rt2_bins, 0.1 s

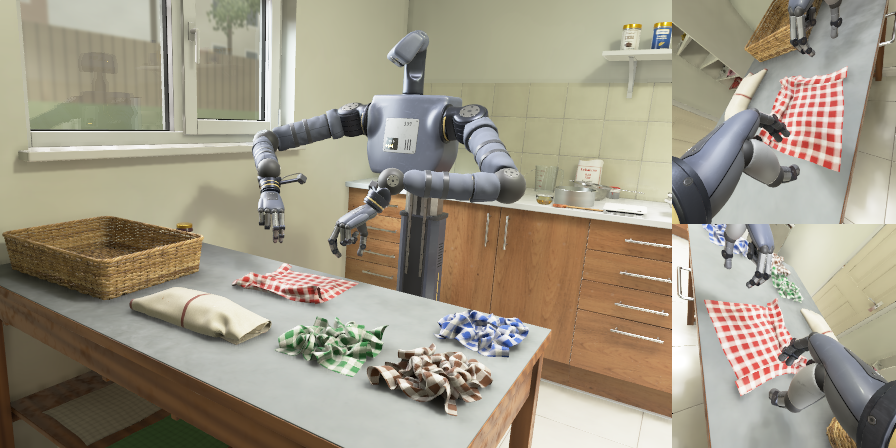R 551 -162 109, 6 7 -100, 68 73 9, 46, tips 15 16 124, 23 77 125, 7 77 125, -10 41 66, -21 39 60. L 538 86 106, 0 0 -100, -74 67 0, 46, tips 15 -16 125, 24 -77 126, 6 -77 125, -10 -40 66, -21 -39 59. Base. Camera 1664 813 463, -81 -55 -21, -57 82 4

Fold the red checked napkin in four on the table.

0 125 131 121 131 124 130 134 128 128 128 128 128 128 128 128 128 128 128 128 128 128 128 122 126 120 128 128 130 133 128 128 128 128 128 128 128 128 128 128 128 128 128 128 128 128 128 128
